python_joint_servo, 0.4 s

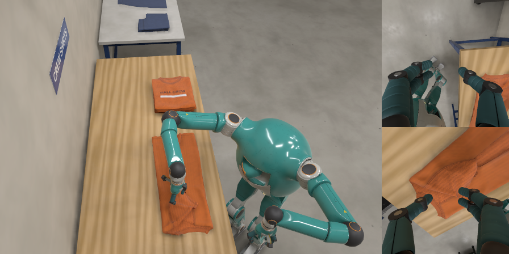R joints 119 67 -86 98 -74 89 38, 509 -195 959, -4 -4 -100, -95 -32 5, 50, tips 0 -34 145, 12 33 146, -12 33 146. L joints 101 83 -62 123 -76 90 18, 417 225 963, 1 -6 -100, 69 -72 5, 50, tips 0 34 146, 12 -33 146, -12 -33 147. Torso joints 413. Base. Camera 1148 433 2375, -52 -46 -72, -68 73 3
right.servo_j([2.078, 1.166, -1.493, 1.714, -1.297, 1.560, 0.659])
right.gripper.move(0.050)
right.move_thumb(0.000, -0.034, 0.145)
right.move_index(0.012, 0.033, 0.146)
right.move_middle(-0.012, 0.033, 0.146)
left.servo_j([1.767, 1.457, -1.087, 2.151, -1.321, 1.564, 0.318])
left.gripper.move(0.050)
left.move_thumb(0.000, 0.034, 0.146)
left.move_index(0.012, -0.033, 0.146)
left.move_middle(-0.012, -0.033, 0.147)
torso.move(0.413)
base.move(0.000, 0.000, 0.000)

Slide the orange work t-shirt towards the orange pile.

right.servo_j([2.049, 1.087, -1.500, 1.602, -1.329, 1.563, 0.497])
left.servo_j([1.766, 1.289, -1.095, 2.112, -1.377, 1.559, 0.136])
